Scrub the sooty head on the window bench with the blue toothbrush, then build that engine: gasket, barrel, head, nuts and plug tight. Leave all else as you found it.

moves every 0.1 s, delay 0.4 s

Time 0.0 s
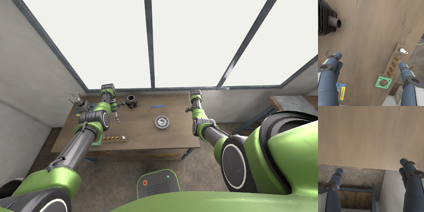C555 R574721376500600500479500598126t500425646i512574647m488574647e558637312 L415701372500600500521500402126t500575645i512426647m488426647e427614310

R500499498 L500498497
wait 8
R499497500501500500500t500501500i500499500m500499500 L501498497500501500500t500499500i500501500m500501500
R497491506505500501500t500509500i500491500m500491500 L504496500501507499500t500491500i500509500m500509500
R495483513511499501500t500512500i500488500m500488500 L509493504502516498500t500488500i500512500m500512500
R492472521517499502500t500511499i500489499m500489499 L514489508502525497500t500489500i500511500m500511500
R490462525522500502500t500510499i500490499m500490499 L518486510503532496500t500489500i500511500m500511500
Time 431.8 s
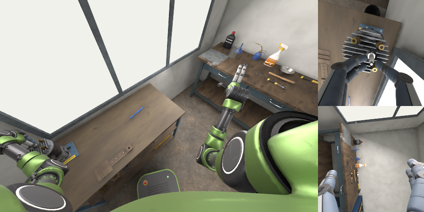C555 R622622392547500588500400500126t500413639i512586640m488585640e563653279 L296684308501600500424501565018t500518645i512483647m488483646e387633259

L502499497500528501500t500496500i500505500m500504500
L502499496500547501500t500496501i500503500m500504501
L502499496500561502500t500496500i500500499m500504500
L501499496501566503500t500501500m500505500
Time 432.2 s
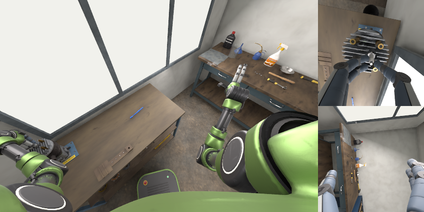C555 R622622392547500588500400500126t500413639i512586640m488585640e563653279 L296684308501600500430501571009t500514645i512488647m488488646e387633259

L500499496501567505500t500495498i500506498m500504498
L500499496501567506500t500484492i500515494m500511494
L500498496499567507500t500474485i500522490m500518490
L500498497498567509500t500474483i500525487m500517490
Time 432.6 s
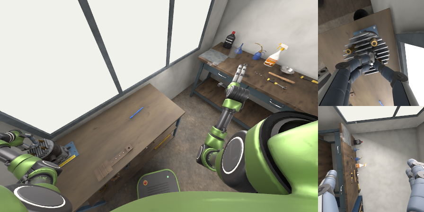C555 R622622392547500588500400500126t500413639i512586640m488585640e562653279 L296684306498600499486501599003t500511646i512489647m488492647e380628258

L500498497497566511500t500476485m500513493
L499497497496566512500
L499497498494566513500
L498496499492566513500
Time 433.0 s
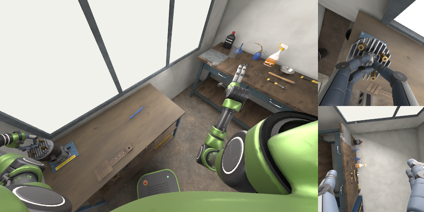C555 R622622392547500588500400500126t500413639i512586640m488585640e563653279 L296685305489599503570505571000t500506643i512490646m488502642e371617260

L498496500489566513500
L498496501488565512500
L498496502486565510500
L498495503485565507500t500478487i500526486
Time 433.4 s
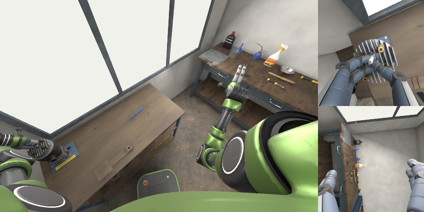C555 R622622392547500588500400500126t500413639i512586640m488585640e563653279 L295685305479597510598521500000t500506643i512490647m488502642e368609265

L498495504484566505500
L499496505483566502500
L500496505483566500500
L501496506484567499500
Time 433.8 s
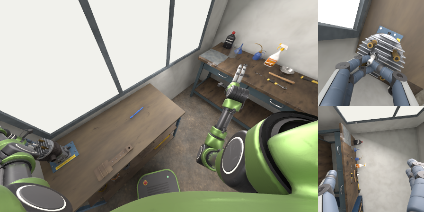C555 R622622392547500588500400500126t500413639i512586640m488585640e563653279 L294685305478597513565524428000t500506643i512490647m488502642e370609271

L501497505486567498500
L502497505488567497500
L503497504490567497500
L504497504492568497500
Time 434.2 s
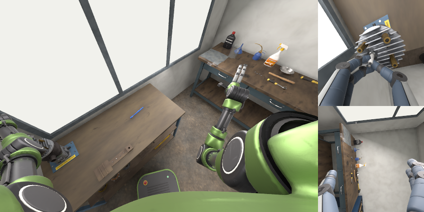C555 R622622392547500588500400500126t500413639i512586640m488585640e563653279 L294684306487599509503510401000t500507644i512491646m488503642e374611275

L505497503494568497500
L506497502496568497500
L506497501498567497500
L505497501499564497500
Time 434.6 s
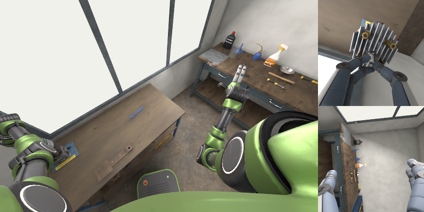C555 R622622392547500588500400500126t500413639i512586640m488585640e564653279 L294685307499600503423501436000t500508644i512492646m488503642e382622272

L504497500500545499500
hold
L503496500501507501500
hold
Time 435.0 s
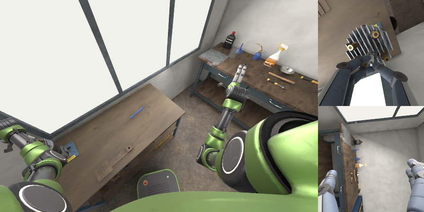C555 R622622392547500588500400500126t500413639i512586640m488585640e564653279 L295685308505600498400505501000t500508644i512492646m488503641e386629266

hold
L502497500501495501500t500481490i500519491m500507496
L502496499501488501500t500493497i500507497m500503498
L501496499501474503500t500501500i500499500m500499500
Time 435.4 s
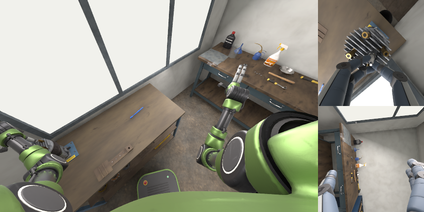C555 R622622392547500588500400500126t500413639i512586640m488585640e563653279 L295685308505600498403505522000t500508644i512492646m488503641e387631264

L501496499501459504500t500502500i500498500m500498500
L500497499501446505500t500502500i500497500m500497500
L499497498502438505500t500502499i500496500m500496500
L498497496503434506500t500506500i500494500m500487503
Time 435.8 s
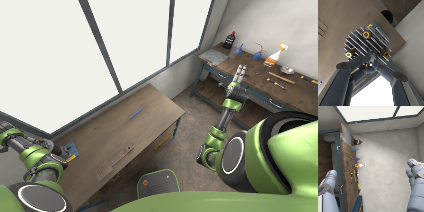C555 R622622392547500588500400500126t500413639i512586640m488585640e563653279 L295684308504600499401504509000t500510645i512491647m488502642e387630265

L498496495505433506500t500507500i500495500m500486504
L499496495507433506500t500507500m500488503
L500496496509434505500t500502500i500498500m500493502
L501496495511434505500t500499500m500496501
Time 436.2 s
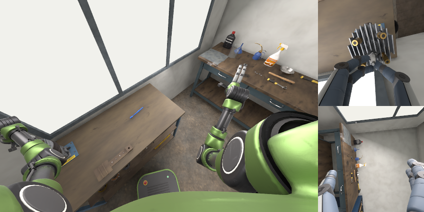C555 R622622391547500588500400500126t500413639i512586640m488585640e563653279 L294684307497600503424500435009t500516645i512486646m488494643e383625270

L502496495512434504500m500497501
L502496494514434503500
L503496494515434501500
L504497494516435499500
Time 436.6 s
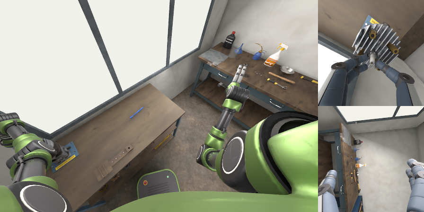C555 R622622392547500588500400500126t500413639i512586640m488585640e563653279 L294683307486599509494508400018t500519645i512483647m488485646e376615274

L504498495516435496500
L504499497515436493500
L504499497514435491500
L504500498512435489500
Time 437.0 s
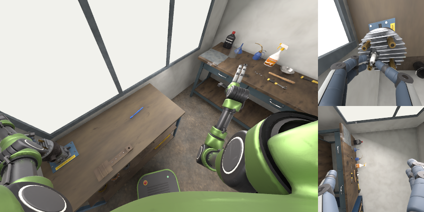C555 R622622392547500588500400500126t500413639i512586640m488585640e563653279 L294683305477597511559523423018t500519645i512483647m488483646e372610272

L504501499510435487500
L504500500509435487500
L504500501507434487500
L504501501506434487500
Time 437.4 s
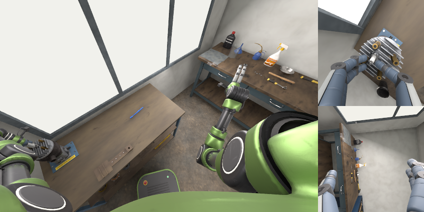C555 R622622392547500588500400500126t500413639i512586640m488585640e563653279 L295683305478597509598522502018t500519645i512483647m488483646e368609266

L503500502505434488500
L503500502503434490500
L503500503502433492500
L503499503501433494500
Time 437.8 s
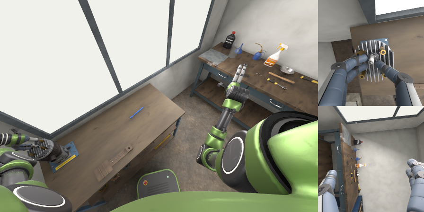C555 R622622392547500588500400500126t500413639i512586640m488585640e563653279 L296684305488599503575507566018t500519645i512483647m488483646e370614261

L502499503501433496500
L501499503501433497500
L500499503501436499500
L500499503501450500500
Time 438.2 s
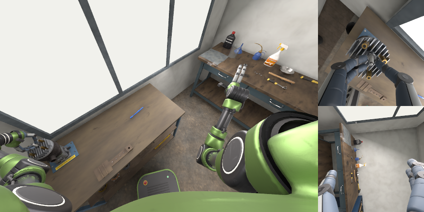C555 R622622392547500588500400500126t500413639i512586640m488585640e563653279 L296684306498600500504500600018t500518645i512483647m488483646e378626258

L500499502500467500500
L501500501500484500500
hold
hold
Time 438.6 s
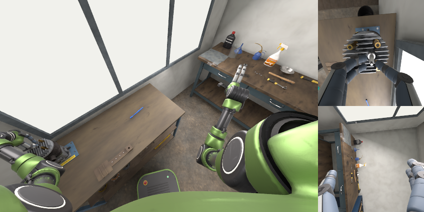C555 R622622392547500588500400500126t500413639i512586640m488585640e563653279 L296684307500600500430500572018t500518645i512483647m488483646e386633259

hold
L501499499500503500500t500497500i500504500m500504500
L501499499500506500500t500496500i500505500
L501499498500508500500i500505500m500505500
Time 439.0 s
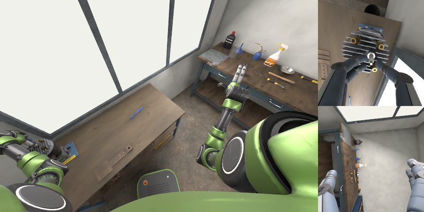C555 R622622392547500588500400500126t500413639i512586640m488585640e563653279 L296684308501600500424500565018t500518645i512483647m488483646e387633259

L502499498500511500500t500496500i500505500m500505500
L502499497500528501500t500496500i500505500m500505500
L503499497500547501500t500496501i500505500m500505500
L502498496501560502500t500496501i500500499m500505500
L501498496501565503500t500495500i500499499m500505500
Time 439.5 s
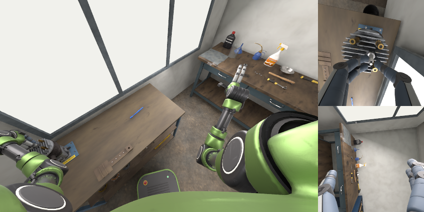C555 R622622392547500588500400500126t500413639i512586640m488585640e563653279 L296684308501600500430501571009t500514645i512488647m488488647e387633259

L500499496501567505500i500502499m500501500
L500499497500568506500t500489494i500511496m500507496
L501499496499567507500t500480488i500520492m500515492
L500498496498567509500t500473482i500526487m500520488
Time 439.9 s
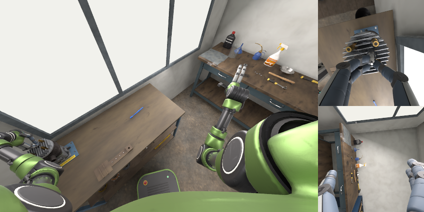C555 R622622392547500588500400500126t500413639i512586640m488585640e562653279 L296684307499600499476500597002t500510646i512489647m488493647e380628258

L500498496497567511500t500475484i500526487m500516491
L499497497495566512500t500476485
L498497497493566513500
L498497498491566513500i500526486
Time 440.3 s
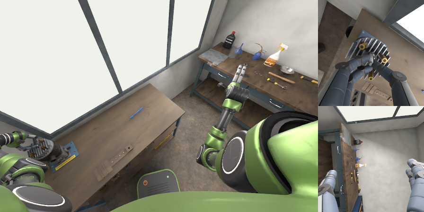C555 R622622392547500588500400500126t500413639i512586640m488585640e563653279 L296685305490599503562504578000t500506644i512490647m488501643e371617260

L498496500490566512500t500477486
L497496501488565511500
L497496502486565509500
L498496503485565507500
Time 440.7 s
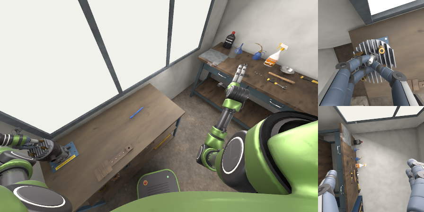C555 R622622392547500588500400500126t500413639i512586640m488585640e563653279 L295685305480598508596518520000t500506643i512490647m488502643e368609265

L498495504484566505500
L498496505483566503500
L499496505483566501500
L500496506484566499500
